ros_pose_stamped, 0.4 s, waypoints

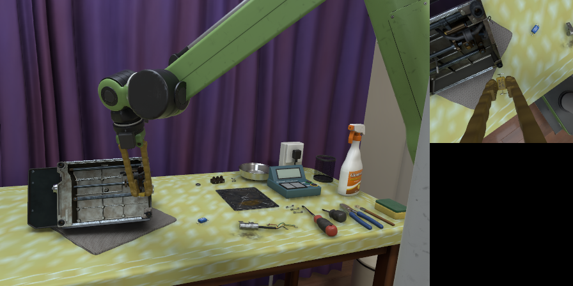R 584 411 142, 16 -20 -97, -38 -92 13, 14. Camera -254 566 461, 90 -37 -22, -37 -93 6
pose: {position: {x: 0.5837, y: 0.4106, z: 0.1424}, orientation: {x: 0.974, y: -0.185, z: 0.098, w: 0.086}}
gripper: {position: 0.0144}

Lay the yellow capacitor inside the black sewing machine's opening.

pose: {position: {x: 0.6150, y: 0.4840, z: 0.1259}, orientation: {x: 0.986, y: -0.135, z: 0.072, w: 0.068}}
gripper: {position: 0.0000}
